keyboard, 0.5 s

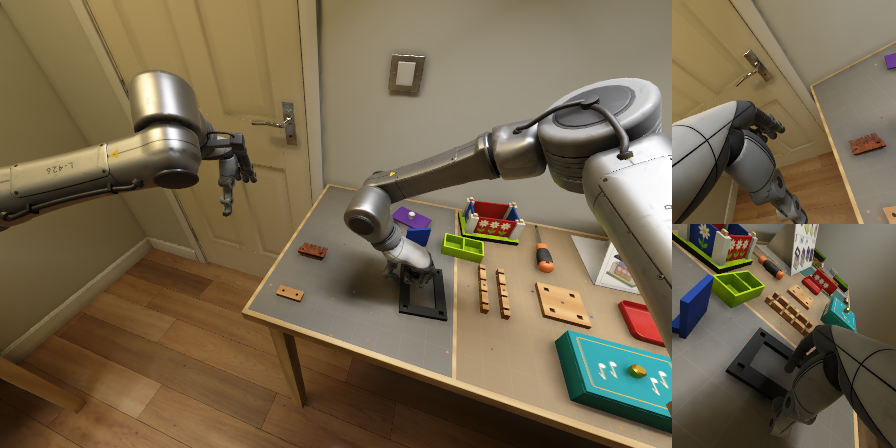R 170 533 404, 0 100 0, 98 0 -21, 23, tips 15 24 122, 17 78 123, 7 47 80, -11 44 71. L -203 328 478, 0 100 0, -7 0 -100, 104, tips 9 10 133, 25 -112 135, 7 -113 135, -11 -113 131. Camera 566, 0 66 75, 100 0 0

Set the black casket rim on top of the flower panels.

R> d1 f27 w1 x1
